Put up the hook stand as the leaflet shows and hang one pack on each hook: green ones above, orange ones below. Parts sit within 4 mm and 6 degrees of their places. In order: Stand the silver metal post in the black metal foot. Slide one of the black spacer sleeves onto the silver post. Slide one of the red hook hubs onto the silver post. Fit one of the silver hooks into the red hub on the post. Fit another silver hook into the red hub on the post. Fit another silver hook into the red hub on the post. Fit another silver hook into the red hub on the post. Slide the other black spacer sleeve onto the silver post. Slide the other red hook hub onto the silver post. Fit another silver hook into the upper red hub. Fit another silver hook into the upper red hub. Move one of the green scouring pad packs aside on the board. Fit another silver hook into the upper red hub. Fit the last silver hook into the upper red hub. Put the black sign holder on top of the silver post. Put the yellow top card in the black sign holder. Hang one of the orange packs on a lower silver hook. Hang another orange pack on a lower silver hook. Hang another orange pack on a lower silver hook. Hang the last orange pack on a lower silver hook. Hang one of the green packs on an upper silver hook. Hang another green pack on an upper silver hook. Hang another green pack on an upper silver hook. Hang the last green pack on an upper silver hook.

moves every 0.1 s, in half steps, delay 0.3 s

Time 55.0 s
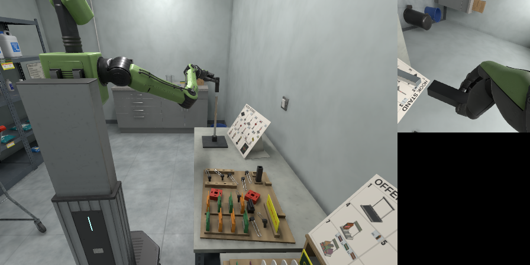C525 R533556605594533502498500600021t514527624i523562626m505562626r490543556e487564512

R500500500
R499510502e500510500
R499526502e500526500
R500536500e500538500
R500534500e500534500
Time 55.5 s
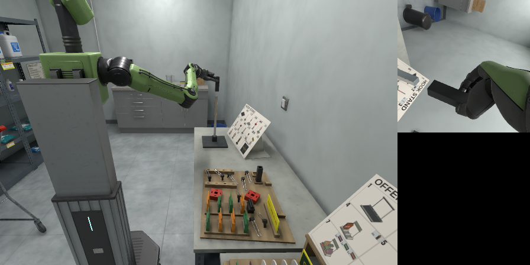C525 R533556605594533502498500600021t514527624i523562626m505562626r490543556e487564512

R499520502e500522500
R497506500
hold
hold
hold
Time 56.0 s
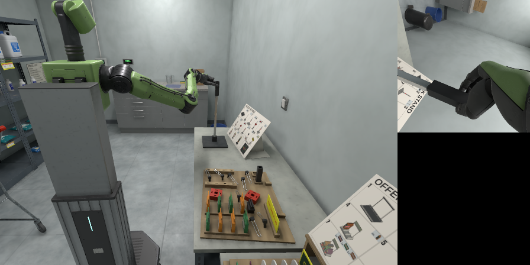C525 R533564606594533502498500600021t514527624i523562626m505562626r490543556e487571513

hold
hold
R500500497502502501500
R500500497
R498500499500500500500
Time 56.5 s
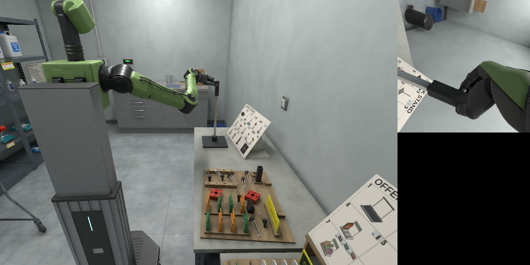C525 R533563606594533502498500600021t514527624i523562626m505562626r490543556e487571513

hold
hold
R500502500
R498504499
R498506499499500502500t503525491m500489495
R498506499
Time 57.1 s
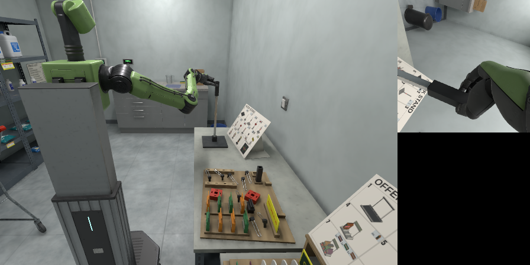C525 R533564605594533502498500600021t514527624i523562626m505562626r490543556e487571512

R500510500
R502512501
hold
hold
hold
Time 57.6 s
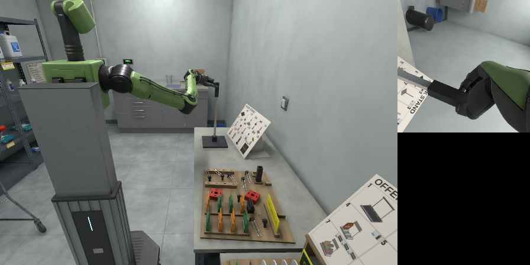C525 R533566605594534502498500600020t514527624i523562626m506562626r490543556e487572512

hold
hold
R498500499
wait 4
R498506499
R498514499e499516502
R500524500e499528504
R499532502e497534503
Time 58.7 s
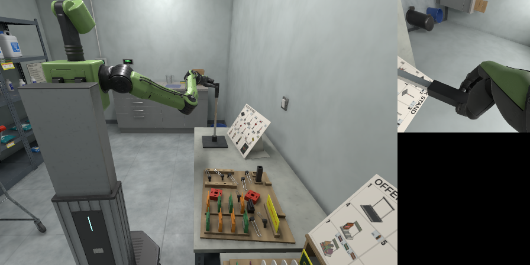C525 R533567605594534502498500600020t514527624i523562626m506562626r490543556e487572512

R499538502e499538502
R500544500e499544502
R500550500e500546500
R500556500e500548497
R497554500e500546497
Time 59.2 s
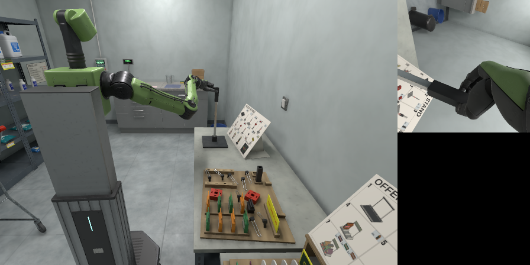C525 R533577605594534502498500600020t514527624i523562626m506562625r490543556e487582512

R497548500e500546500
R499544502e499544502
R499542502e499544502
R499546502e499546502
R499548502e500546500
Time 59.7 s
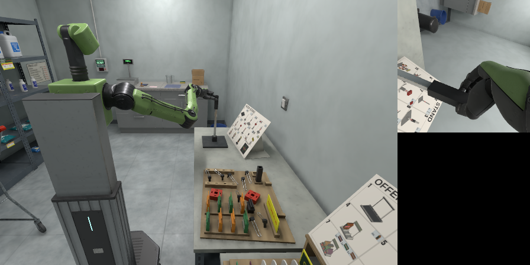C525 R533590605594534502498500600020t514527624i523562626m506562625r490543556e487592511

R500546500e500546500
R498544499e500544500
R497542500e499544502
R499542502e499544502
R499544502e499544502
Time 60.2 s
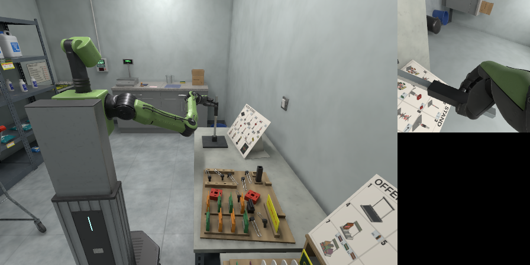C525 R533602605594534502498500600020t514527624i523562626m506562625r490543556e487605511

R500546500e500544500
R498546499e500544500
R498548499e500546500
R499546502e499546502
R499546502e499546502
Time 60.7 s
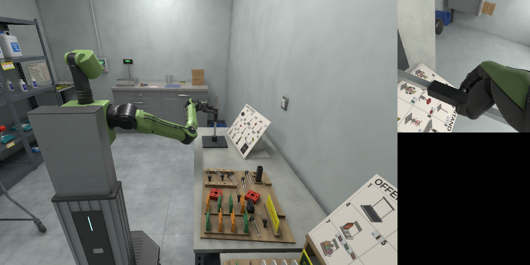C525 R533614605594534502498500600020t514527624i523562626m506562625r490543556e487617511

R499544502e499544502
R500544500e500544500
R500544500e500544500
R498544499e499544502
R497544500e499544502
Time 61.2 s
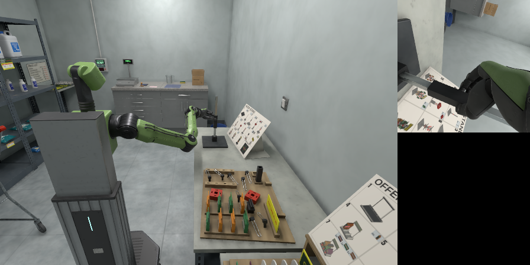C525 R533627605594534502498500600020t514527624i523562626m506562625r490543556e487630511

R499544502e499544502
R500542500e499544502
R500536500e499542504
R500526500e499532504
R497518500e499520502
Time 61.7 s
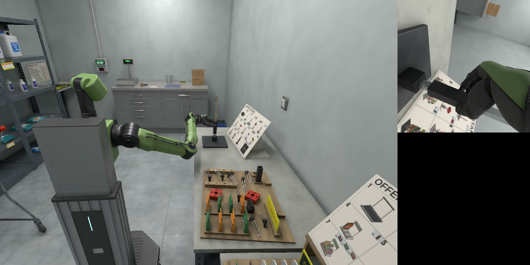C525 R533639605594534502498500600020t514527624i523562626m506562625r490543556e487642511

R498508499
hold
hold
R500502500
hold
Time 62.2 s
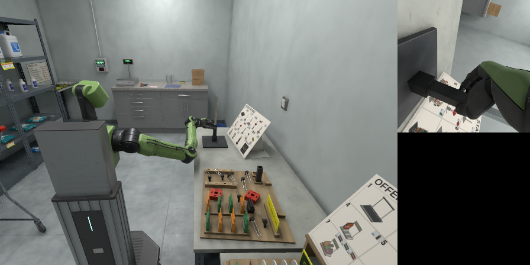C525 R533644605594534502498500600020t514527624i523562626m506562625r490543556e487650512

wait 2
Rt502513497i499492498m500494498
Rt499500500i500499500m500499500
Rt500499500i500502500m500501500
Rt500498500i500503500m500503500
Rt500497500i500504500m500504500
Rt500493500i500509500m500510500r500499502
Rt501493500i500509500m500509500r500499505
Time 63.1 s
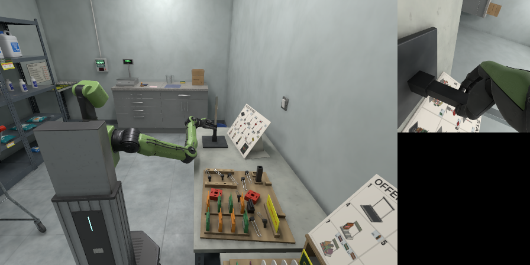C525 R533644605594534502498500600025t514525624i523565626m506564626r490543556e487650512

Rt501497500r500499505
Rr500499506
Rr500499505
Rr500499504
Ri501500499
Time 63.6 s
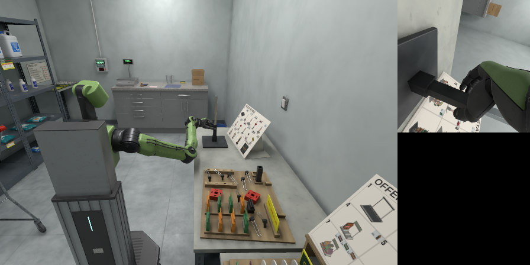C525 R533644605594534502498500600041t515518624i523574626m506574626r490542561e487650512

R496496499
R490488499
R484478500
R479470500
R474464499
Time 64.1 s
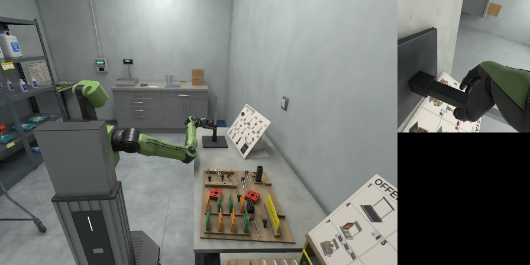C525 R533644605594534502498500600040t515519624i524574625m506574626r490541565e487650512

R473460498
R476464498
R482474500
R490484499
R496494499
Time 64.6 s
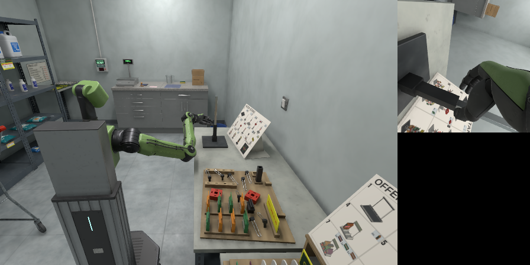C525 R526635605594534502498500600040t515519624i524575625m506574626r490541565e486649515

hold
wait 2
R500496500
R500488500e499490502
R500478500e499478502
R498466499e500466500
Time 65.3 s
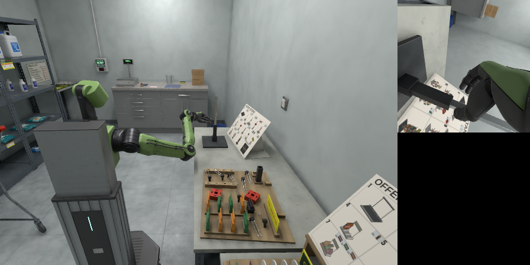C525 R524632605594534502498500600040t515519624i524575625m506574626r490541565e485649517

R498456499e499460502
R498450499e499458504
R500454500e499458504
R500458500e499458502
R500460500e500460500
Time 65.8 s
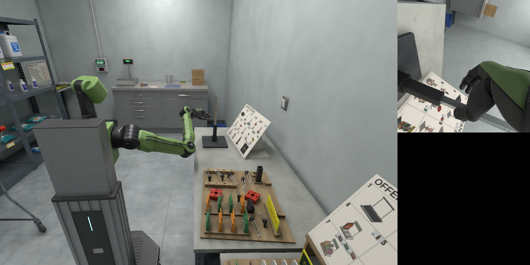C525 R524625605594534502498500600040t515519624i524575625m506574626r490541565e485642517

R498462499e500460500
R500460500e500460500
R500458500e499458502
R500458500e500458500
R498460499e500458500
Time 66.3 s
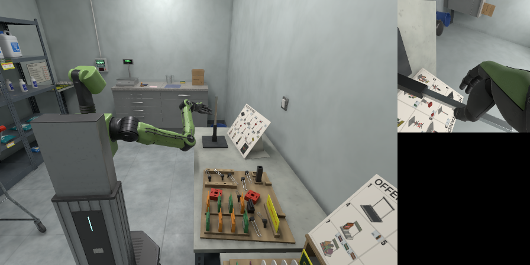C525 R524613605594534501498500600040t515519624i524575625m506574626r490541565e485631518

R498458499e500460500
R500458500e499460502
R500460500e499460502
R500462500e500460500
R498460499e500460500
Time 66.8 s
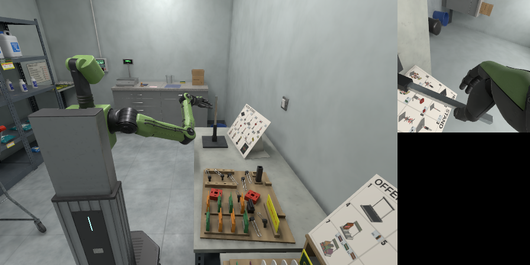C525 R524602605594534501498500600040t515519624i524575625m506574626r490541565e485620518

R500460500e500460500
R500460500e500460500
R500464500e500460497
R498474499e502464494
R498484499e500476494
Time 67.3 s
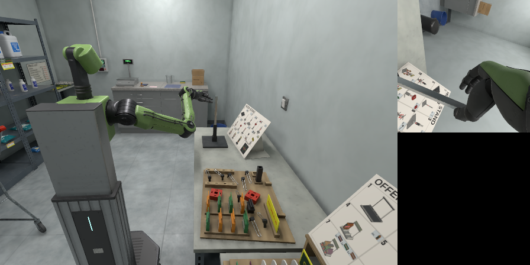C525 R524591605594534501498500600040t515519624i524575625m506574626r490541565e485609518

hold
hold
hold
hold
hold
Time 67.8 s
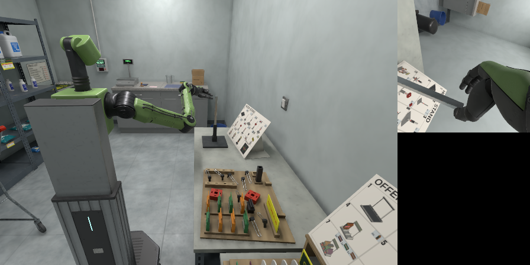C525 R524585605594534502498500600040t515519624i524575625m506574626r490541565e485602517

R486482488t500492500i500508500m500508499
R469466474500502497500t500484500i500516500m500516499
R452452457500504497500t500483500i500516500m500517499
R443446444500506497500m500511500
R440448434500506497500
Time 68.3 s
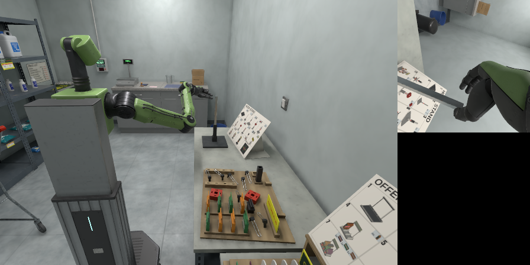C525 R523584604594534501498500600043t515518624i524576625m506576626r490541566e485602517

R440454429500506497500
R441460424498506499500
R444464424498506499500
R456474437498506499500
R472484456
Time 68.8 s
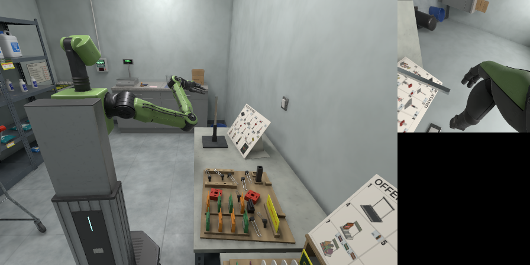C525 R508571589595531497503500600076t515501624i524592625m506592625r490541566e488598515

R487494476
R498498490500502500500
hold
hold
R499500502 B500500499
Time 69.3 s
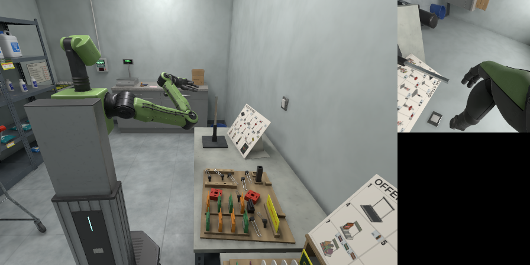C525 R498565575595530494506501600076t515501624i524592625m506592625r490541566e488596516

B502500493
B504500482
B507500469
R503500500 B510500457
B513499446
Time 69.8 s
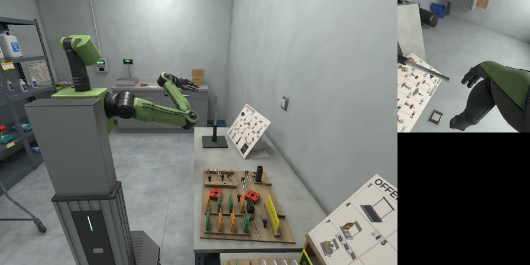C525 R499565574595530493508500600076t515501624i524592625m506592625r490541566e489596515

R501500498 B516499436
B518499428
B518499423
R500500500500500500500 B519498418
R500500497 B520498417
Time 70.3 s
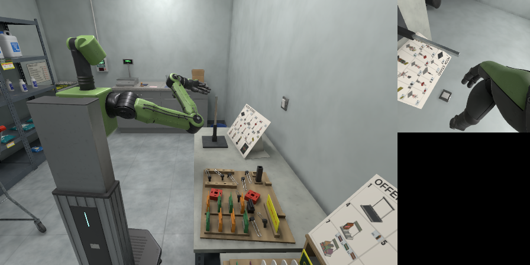C525 R518565557592529475526500597076t515501624i524592625m506592625r490541566e496596502

B520498419
B519498423
B517498428
B516499435
B514499446
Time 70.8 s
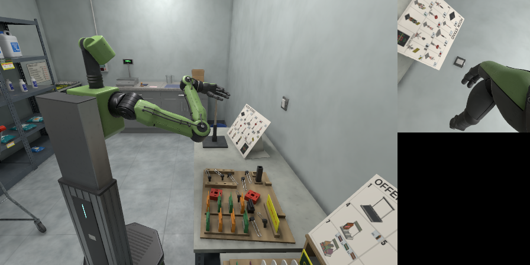C525 R540565523581530450552501585076t515501624i524592625m506592625r490541566e504596477

B511499456
B508499468
R499498502 B505499482
hold
R497500503
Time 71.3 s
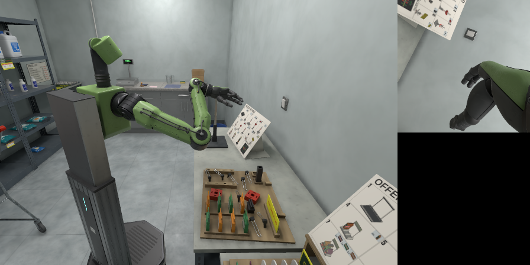C525 R549565495569529434568501573076t515501624i524592625m506592625r490541566e504596456

hold
hold
R500500500500500500500
hold
hold
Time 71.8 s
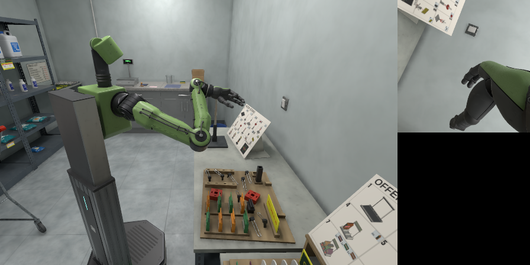C525 R550565492568530433570500572076t515501624i524592625m506592625r490541566e504596453

R506506500507504501500
R513514497516510503500
R519520495523514506500
R524526496528518508500
R524528496529520506500
R524528496529520506500
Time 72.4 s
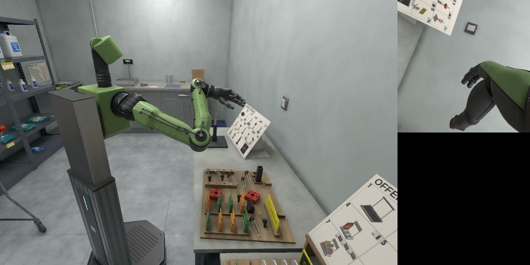C525 R551567492566534433572497569076t515501624i524592625m506592625r490541566e504596453

R522528495529520506500
R522528495527522505500
R522530492527522505500
R522530492527524502500
R521530494527524502500
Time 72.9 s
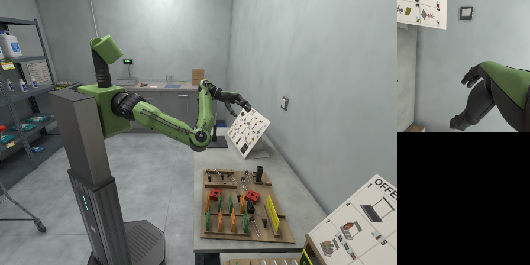C525 R557575491551556434584486553076t515501624i524592625m506592625r490541566e504597455

R521528494526524503500
R521528494524524502500
R521530491526526501500
R521530491524526499500
R518530491524526499500
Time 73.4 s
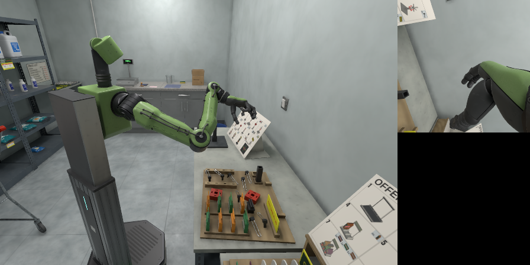C525 R562584489535573441593478528076t515501624i524592625m506592625r490541566e504598456

R518530491523526501500
R518532491523528501500
R519534490523528498500
R517534489521528497500
R515532489521528497500
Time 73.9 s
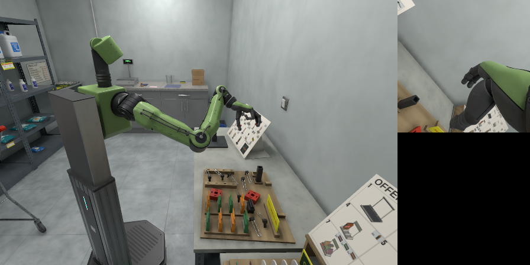C525 R567594487521586453597475499076t515501624i524592625m506592625r490541566e504599457

R515532489520528498500
R516534487518530497500
R514534486518530497500
R513532485517530496500
R512530486518532494500
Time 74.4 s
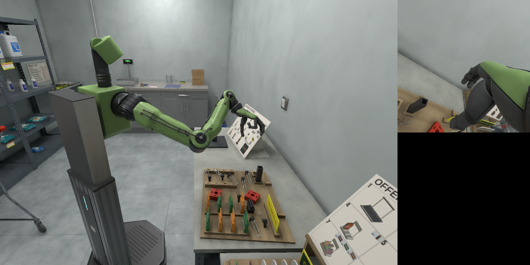C525 R571603484512594467592477469076t515501624i524592625m506592625r490541566e503600458

R510532485517532496500
R510532485515532494500
R510534482515532494500
R508534481512532495500
R507534480512532495500
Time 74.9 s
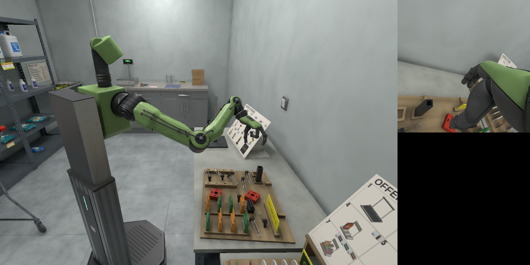C525 R574613481508598480578482440076t515501624i524592625m506592625r490541566e503601459

R505534478511534493500
R505532478511534493500
R504532477509532492500
R502534478508534491500
R501534477508534491500
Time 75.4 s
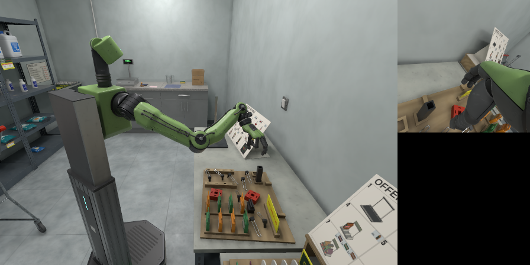C525 R577623476509599491552488415076t515501624i524592625m506592625r490541566e503603461

R499534476506534492500
R499534476506534492500
R498534475505534491500
R495532475504534493500
R492532472502534491500
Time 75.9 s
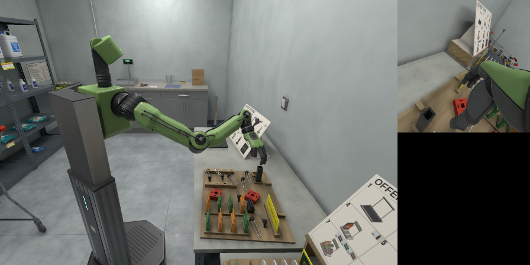C525 R577631471514599495525492404076t515501624i524592625m506592625r490541566e502604461

R493532471502534491500
R492534472501534490500
R489534473501534490500
R486532473499534492500
R485530472498534490500
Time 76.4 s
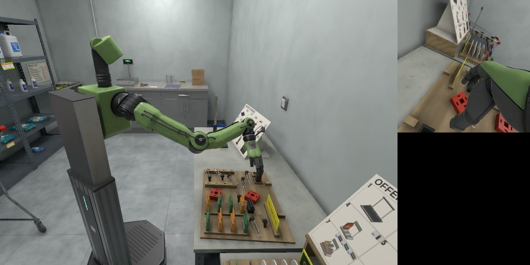C525 R577641464520598493492494400076t515501624i524592625m506592625r490541566e502604463

R483530470496536489500
R480530470495534491500
R479528472495534491500
R479528472495532491500
R482522477494526492500
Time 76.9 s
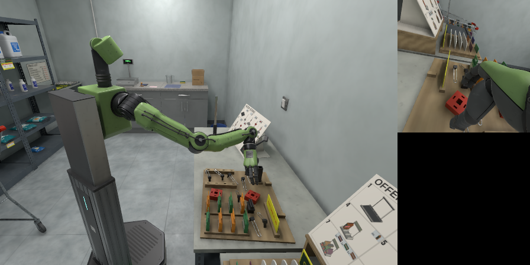C525 R574650456526595484460496408076t515501624i524592625m506592625r490541566e502606464

R486514486497518495500
R491506492497510497500
R497502497
hold
hold
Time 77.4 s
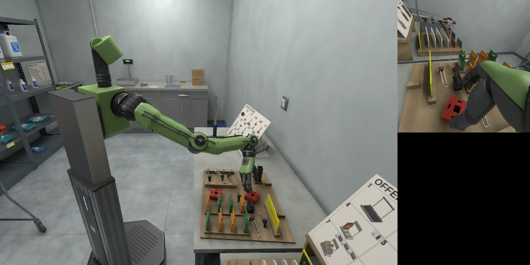C525 R569656449527592473438496422076t515501624i524592625m506592625r490541566e501606465

R503510503503498500500
R506522505504498498500
R505532504504498498500
R502538501503498497500
R498536499503500497500
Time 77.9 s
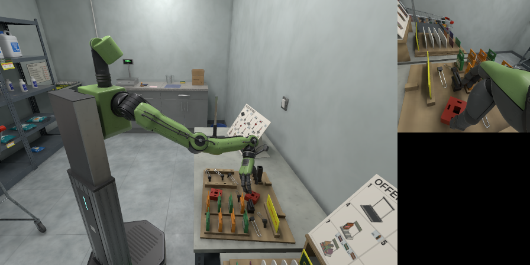C525 R569657449528592473437496423076t515501624i524592625m506592625r490541566e501606465

R497532500
R499524502501500498500
R500520500501498498500
R500516500
R500514500501500498500
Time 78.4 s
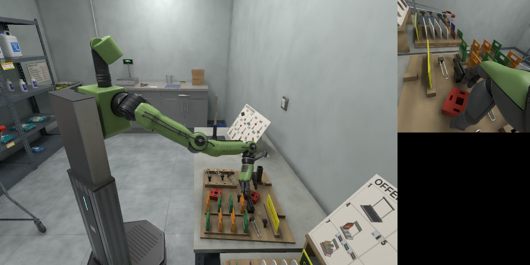C525 R569666449530592476437500422076t515501624i524592625m506592625r490541566e501608468

R500508500
hold
hold
Rt500505500i500494500m500496500
Rt500506500i500493500m500495500
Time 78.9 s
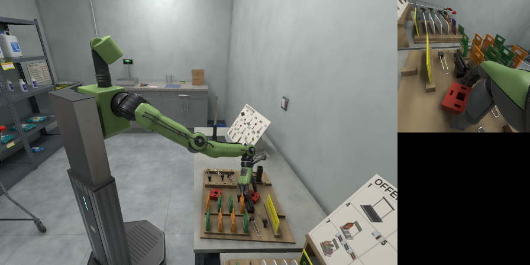C525 R569671449531592477438502422076t515501624i524592625m506592625r490541566e501608469

Rt500506500i500493500m500495500
Rt500505500i500494500m500495500
Rt500505500i500494500m500495500
Rt500505500i500494500m500495500
Rt500505500i500495500m500495500
Rt500499500i499500500m500495500
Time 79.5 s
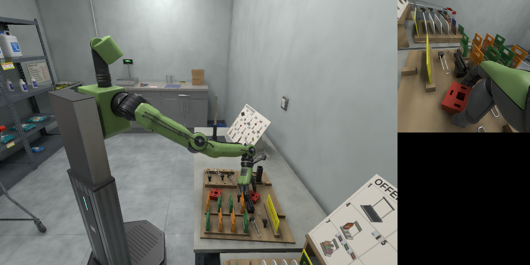C525 R569671449531592477438502422062t515508624i524583625m506586625r490541566e501608469

Rt500499500m500495500
Rt500502500i500499500m501500500
Rt501514499i500494500m500496499r500500499
Rt502526497i499489499m500492498r500500497
Rt502531494i499485498m499486496
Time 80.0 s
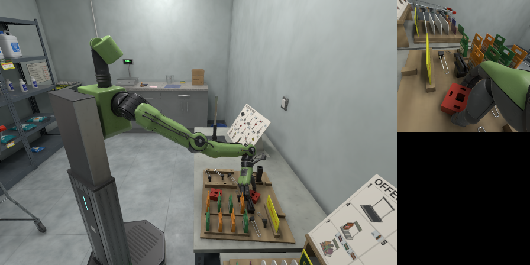C525 R569671449531592477438502422057t515508624i523581625m506580625r490541566e501608469

R499498502t502529495r500500497
R500488500499500502500t502530494i499483497m500484496r500500497
R502476501
R503458500497502503500m500485497r500501497
R500446500496502502500
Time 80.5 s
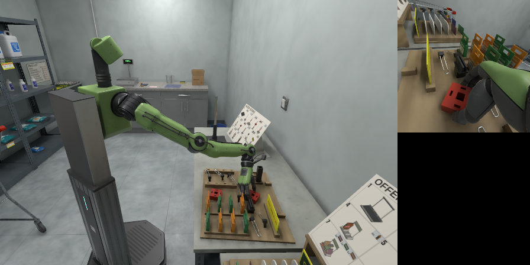C525 R569670450531592477438501422052t515512624i524579625m506580625r490541562e501608469

R500450500496502502500
R500466500r500501497
R500482500
hold
hold
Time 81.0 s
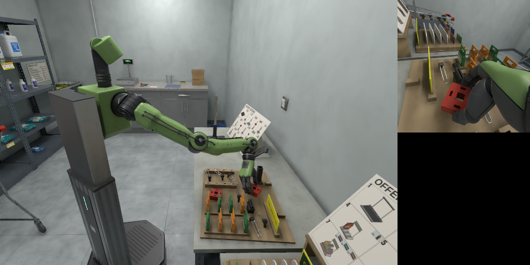C525 R570659450529592474437498422052t515512624i524579625m507579625r490542559e501607467

R503476500506504505500
R507452498512510510500
R505434497520514514500
R504432501526512516500
R509444521524498512500
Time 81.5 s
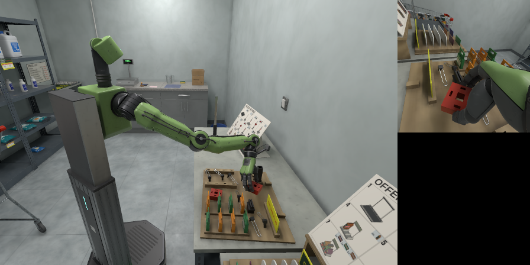C525 R570655449526594476435499424052t515512624i524579625m507579625r490542556e503605467

R519460539522482505500
R526470556518472500500
R530470561517468499500
R530470561515468497500
R528466560517468496500
